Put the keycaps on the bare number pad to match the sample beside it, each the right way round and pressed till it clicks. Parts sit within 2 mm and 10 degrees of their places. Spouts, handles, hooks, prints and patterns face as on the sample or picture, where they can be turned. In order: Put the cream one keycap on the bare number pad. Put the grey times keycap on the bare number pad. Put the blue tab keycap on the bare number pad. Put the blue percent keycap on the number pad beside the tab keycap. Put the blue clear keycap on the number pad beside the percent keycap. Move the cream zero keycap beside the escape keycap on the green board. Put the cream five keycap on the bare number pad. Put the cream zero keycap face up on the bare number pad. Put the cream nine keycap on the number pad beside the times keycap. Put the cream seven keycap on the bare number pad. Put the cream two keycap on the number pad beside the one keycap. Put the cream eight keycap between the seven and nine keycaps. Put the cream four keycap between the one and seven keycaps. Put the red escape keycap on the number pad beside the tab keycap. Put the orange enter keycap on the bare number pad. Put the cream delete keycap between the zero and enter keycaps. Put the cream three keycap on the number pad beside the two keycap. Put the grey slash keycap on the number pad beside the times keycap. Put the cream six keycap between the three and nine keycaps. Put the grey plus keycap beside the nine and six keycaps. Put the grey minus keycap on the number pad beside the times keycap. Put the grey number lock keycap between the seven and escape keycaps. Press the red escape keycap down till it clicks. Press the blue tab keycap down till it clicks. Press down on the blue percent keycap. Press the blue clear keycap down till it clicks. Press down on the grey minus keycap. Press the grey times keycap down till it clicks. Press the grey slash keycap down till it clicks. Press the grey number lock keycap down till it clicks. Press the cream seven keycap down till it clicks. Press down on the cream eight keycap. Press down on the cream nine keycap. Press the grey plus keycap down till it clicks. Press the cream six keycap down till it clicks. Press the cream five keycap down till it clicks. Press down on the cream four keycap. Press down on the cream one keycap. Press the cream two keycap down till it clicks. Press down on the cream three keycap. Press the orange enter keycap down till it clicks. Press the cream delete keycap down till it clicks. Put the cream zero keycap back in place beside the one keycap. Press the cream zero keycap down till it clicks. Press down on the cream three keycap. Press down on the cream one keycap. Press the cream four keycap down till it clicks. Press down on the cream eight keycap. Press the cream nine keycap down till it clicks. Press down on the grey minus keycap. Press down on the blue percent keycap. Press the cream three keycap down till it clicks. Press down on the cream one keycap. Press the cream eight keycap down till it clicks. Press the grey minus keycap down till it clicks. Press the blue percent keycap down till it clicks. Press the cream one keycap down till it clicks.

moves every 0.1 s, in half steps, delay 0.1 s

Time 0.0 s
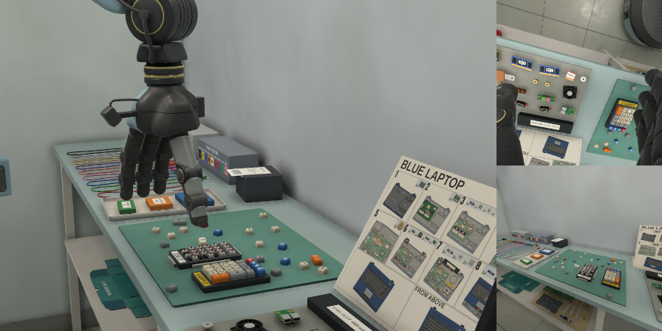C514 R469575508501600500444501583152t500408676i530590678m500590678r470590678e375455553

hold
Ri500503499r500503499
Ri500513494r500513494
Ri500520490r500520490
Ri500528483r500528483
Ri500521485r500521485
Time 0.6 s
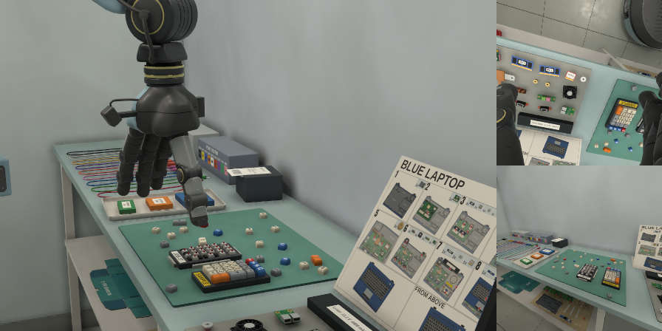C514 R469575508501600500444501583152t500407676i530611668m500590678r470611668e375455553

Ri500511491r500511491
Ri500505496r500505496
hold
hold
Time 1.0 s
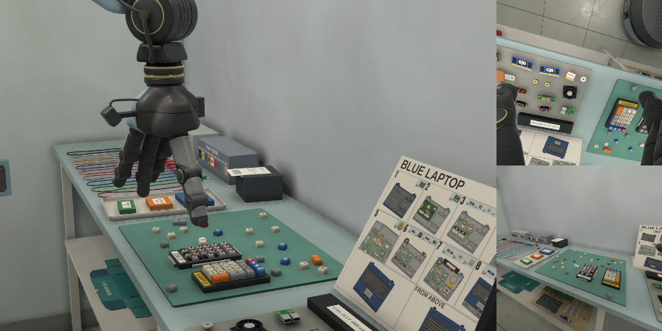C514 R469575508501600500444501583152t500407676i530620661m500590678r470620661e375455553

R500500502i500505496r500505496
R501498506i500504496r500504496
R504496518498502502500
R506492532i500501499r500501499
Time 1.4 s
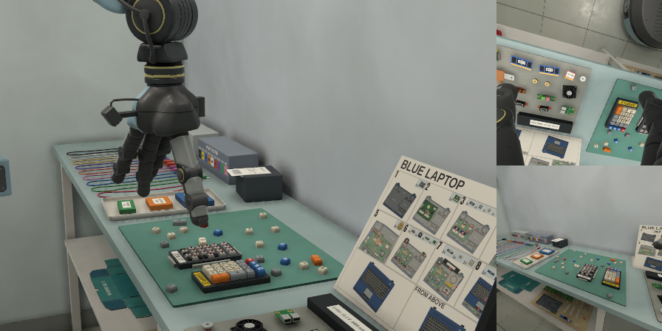C514 R470575511500600499445501584152t500407676i530624657m500590678r470624657e375454554

R510488551496502504500
R514484569497504506500
R520480586495506509500
R521480600495506511500
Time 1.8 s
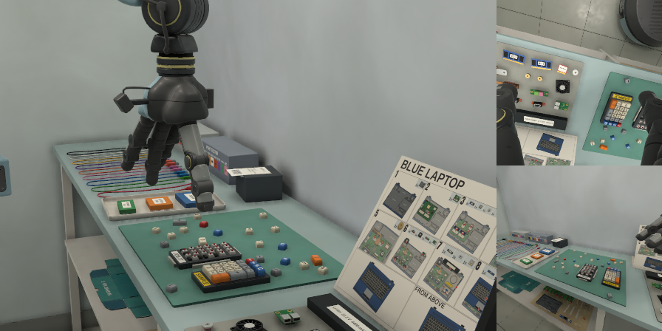C514 R472572523496600497447501585152t500407676i530625657m500590678r470625657e378451562

R523476612493506511500
R525474618493508511500
R526472624493508511500
R526472624495508513500
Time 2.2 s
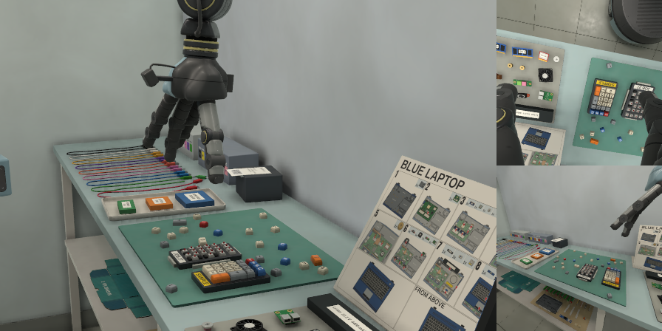C514 R477567547489599492452501588152t500407676i530624657m500590678r470624657e383448573

R526472624495508513500
R528474624495508513500
R528474624495508513500e540510534
R526474626495508513500e544514531
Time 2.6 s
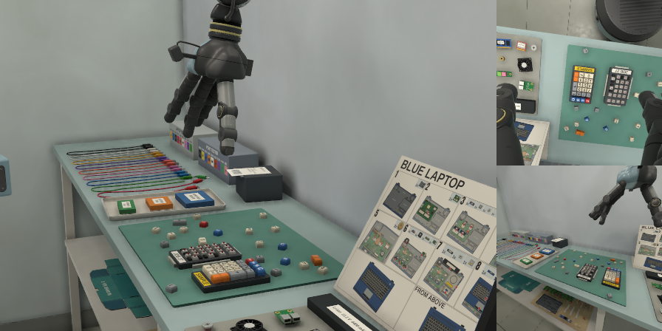C514 R483561574479597489457501590152t500407676i530624657m500590678r470624657e390449582

R526474624495508513500
R526474624495506513500
R526476620495506513500
R525478614497508512500
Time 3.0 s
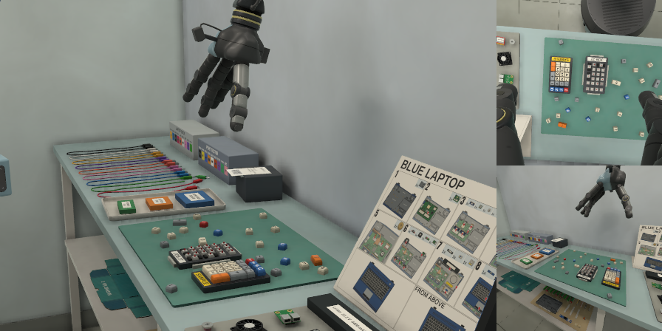C514 R488556599470595487462501592152t500407676i530624657m500590678r470624657e401452591

R522480602497508510500
R520482588497506508500
R514484571499504508500
R510488555499504506500
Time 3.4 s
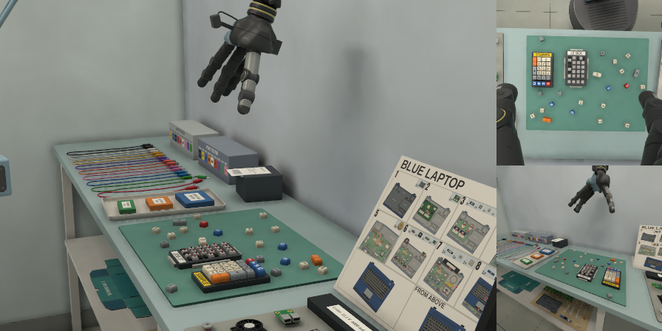C514 R492551619463592486466500594152t500407676i530624657m500590678r470625657e410457598

R508494535
R504496520500500502500
R501498508
hold
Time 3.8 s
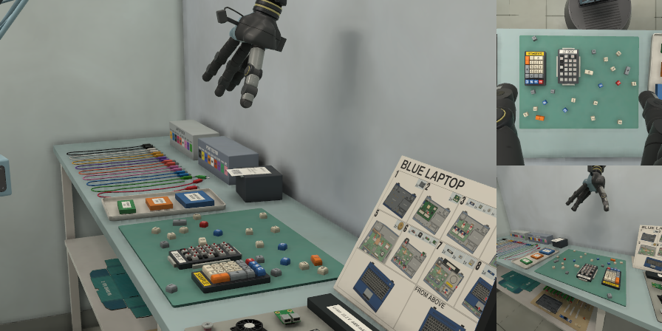C514 R493550624462591486467500594152t500407676i530624657m500590678r470624657e412459600

R500500500
hold
hold
R500502500500504500500t500504500m500496500
R502506500500508498500t500507500m500493500
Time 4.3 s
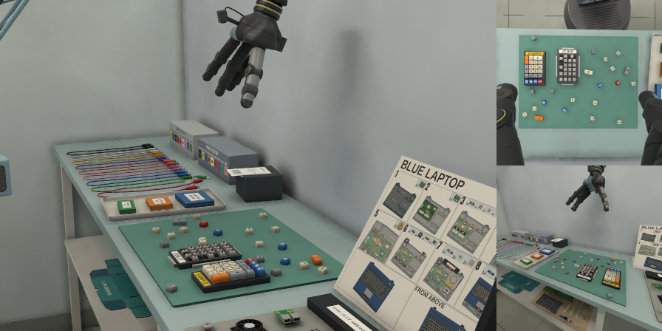C514 R493551624461591487468500595152t500408676i530624657m500589678r470624657e413459600

R506518497502518496500t500510500m500491500
R508532499501530492500t500510499m500490499
R512548499503546488500t500509499m500490499
R516560498502558486500t500508500m500490500
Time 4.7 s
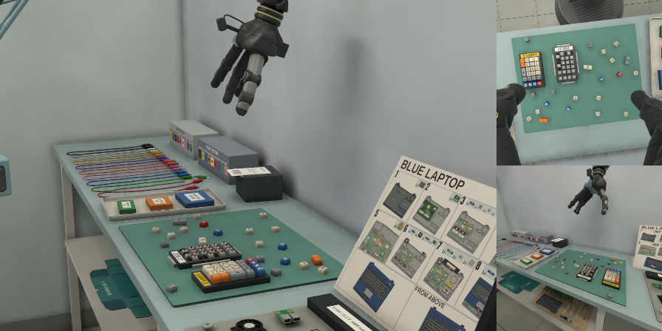C514 R495557624464593495489501599131t500421676i530624657m500576678r470625657e412459599

R518568498500568484500t500507500m500490500
R520574500496574480500t500506500m500489500e488494487
R520578502494578481500t500507500m500489500e487490495
R520578498492578481500t500507500m500489500e489490507
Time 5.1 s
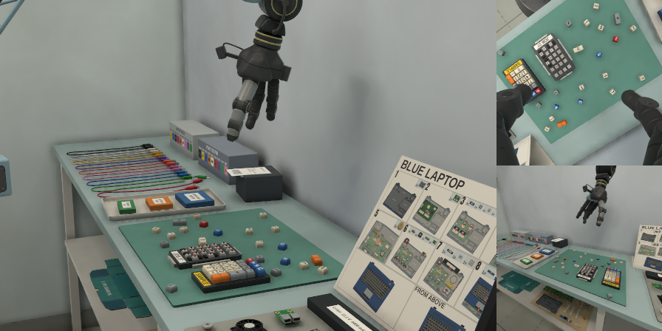C514 R499572624477597509540501592111t500428676i530624657m500563678r470624657e412459597

R520578500490578481500t500508499m500489500
R521578504488576481500t500508499m500488500
R521574504486574483500t500509500m500488498
R521572504485572488500t500509500m500488492
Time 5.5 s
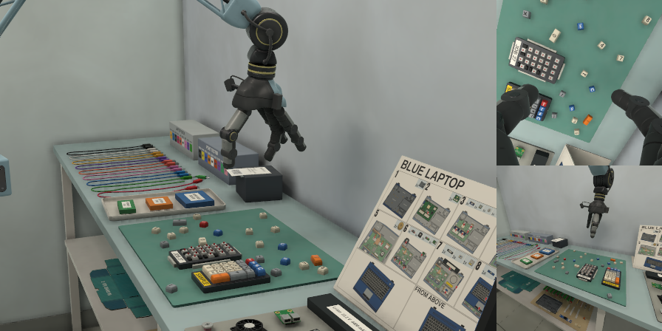C514 R505591624494600508586501551085t500438676i530624657m500547677r470624657e412459603

R516564502485562492500t500509500m500489487
R512552503487550493500t500509500m500490485
R510536503489536495500t500509500m500491490
R506520501494522497500t500510495m500490495
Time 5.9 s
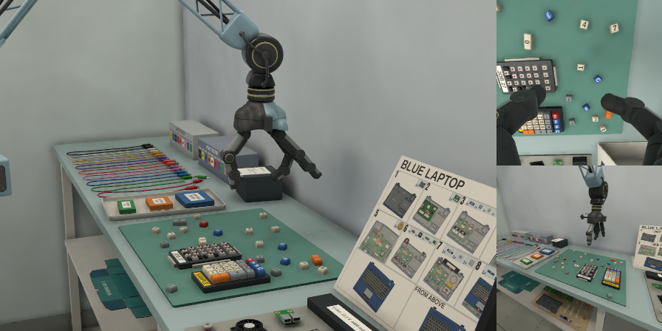C514 R507601624499600501598501519061t500448676i530624657m500533661r470624657e416462612

R504508502t500511490m500490499
R500502500500502498500t500511485m500494499
Rt500510486m500496500
Rt500510491
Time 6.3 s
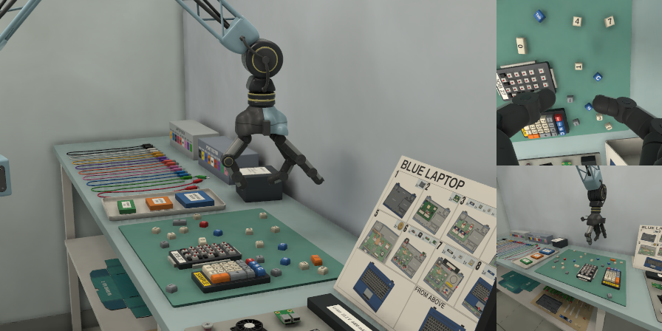C514 R508601624500600500599500517040t500462662i530624657m500525660r470624657e417462613

Rt500508496m500499500
R500504500t500507499
R500516500t500506501e502516498
R500532500e502534498
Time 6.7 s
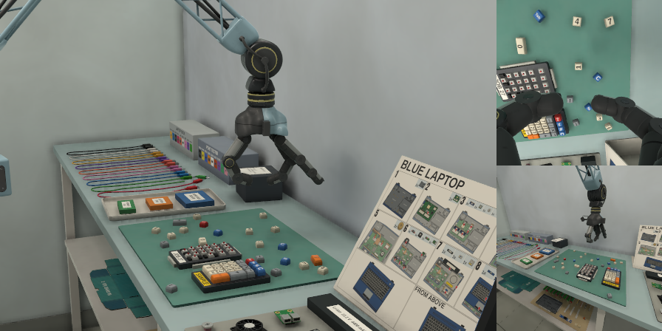C514 R508603624500600500599500517030t500471657i530624657m500524660r470624657e417463613

R500546500e502546500
R500552502e504548502
R500550500e504546502
R500542500e500542500
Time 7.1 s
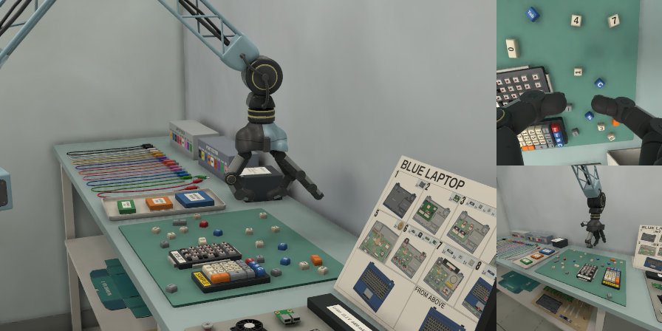C514 R508614624500600500599500517027t500473658i530624657m500524660r470624657e418472613

R498526500e494536499
R498510500
hold
hold
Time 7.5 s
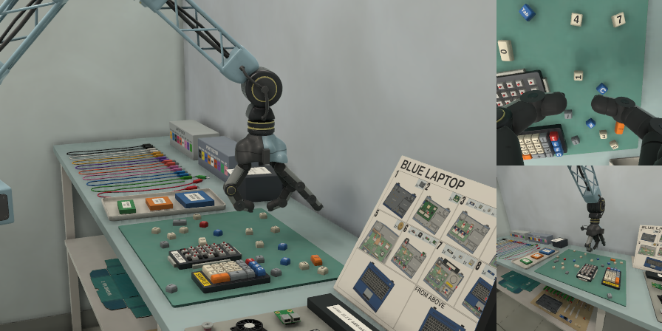C514 R508616624500600500599500517027t500473658i530624657m500524660r470624657e416477613

hold
hold
R500502500
R500504500
R500514500
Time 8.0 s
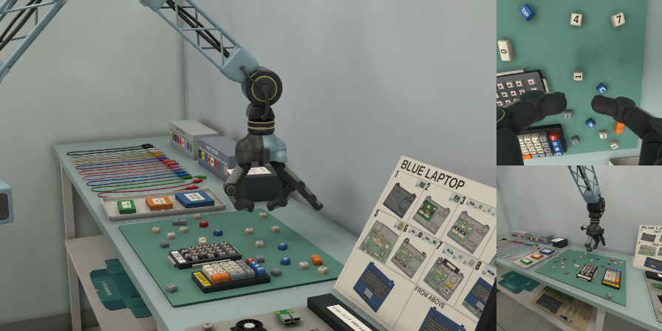C514 R508617624500600500599500517027t500473658i530624657m500524660r470624657e417477613

R498524500498498500500
R498538498
R498544498500496500500
R498544498
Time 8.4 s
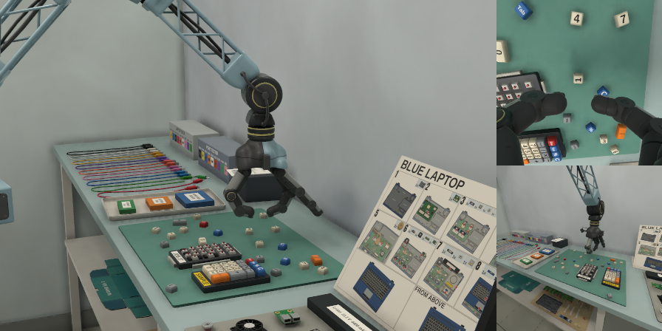C514 R507624624500600500598500519027t500473658i530624657m500524660r470624657e420480613

R498540498500498500500
R498532500
R500520500
R500508498
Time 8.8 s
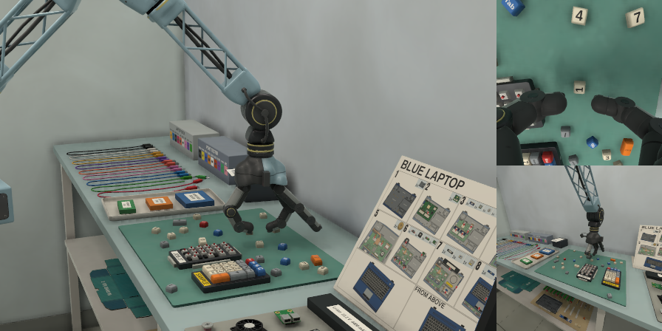C514 R507630624500600500598500520027t500473658i530624657m500524660r470624657e423483613

hold
hold
R500500500
R500502502m500498500
R500510502500498500500t500503500m500495500
